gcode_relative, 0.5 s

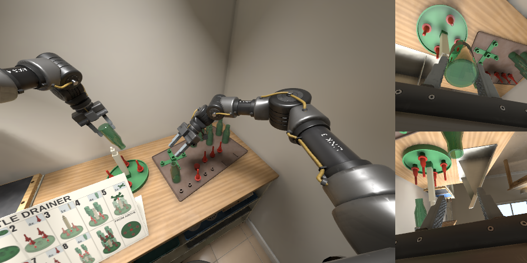R 563 27 252, -30 73 -61, -91 -41 -4, 56. L 668 326 318, 1 -23 -97, 54 -82 20, 49. Base. Head -9 40. Camera 135 -13 712, 75 -12 -65, -15 -99 0

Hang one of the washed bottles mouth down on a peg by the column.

T1 G91 G1 X4.1 Y-3.4 Z-52.1 A-16.8 B-5.3 C7.6 S56.1
T2 G91 G1 X13.2 Y8.5 Z-47.6 A11.2 B0.4 C0.6 S39.2
